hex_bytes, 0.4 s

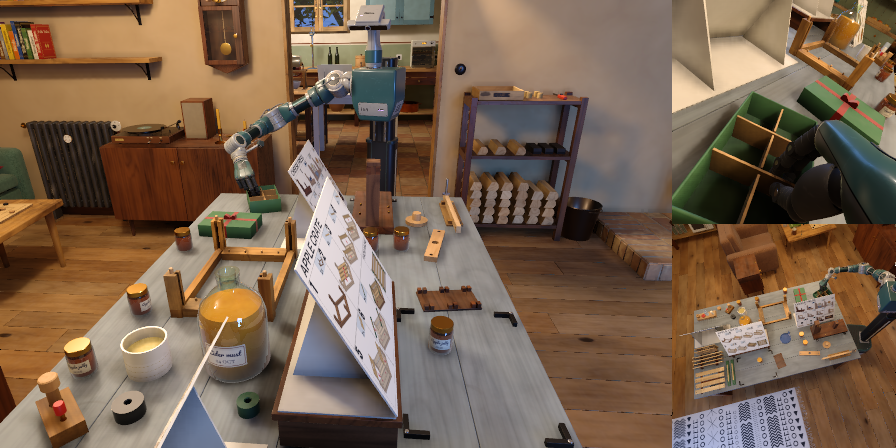R -338 610 1733, 26 96 -3, 20 -8 -98, 0, tips 16 40 123, 24 52 125, 6 53 125, -10 43 56, -22 42 51. Base. Camera 656, -1 40 92, 100 1 0

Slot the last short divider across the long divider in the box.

7F5805826800800800FFF800800800800800800800800800800800800800800800800800800
